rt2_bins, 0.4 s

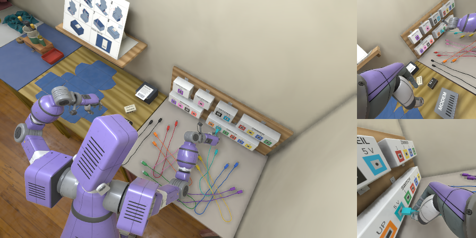R 628 -470 87, 75 -24 -62, -30 -95 0, 0, tips 15 36 124, 16 53 126, 6 43 66, -10 41 58. L 458 219 263, 0 -1 -100, -82 57 -1, 15, tips 15 -25 124, 15 -68 125, 6 -43 75, -10 -40 67. Base. Camera -33 -281 1251, 51 5 -86, 27 -96 10

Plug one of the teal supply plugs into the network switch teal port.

0 133 131 132 128 128 128 255 129 131 127 129 125 127 128 128 126 128 129 126 128 128 128 128 128 128 213 128 128 128 128 128 128 128 128 128 128 128 128 128 128 128
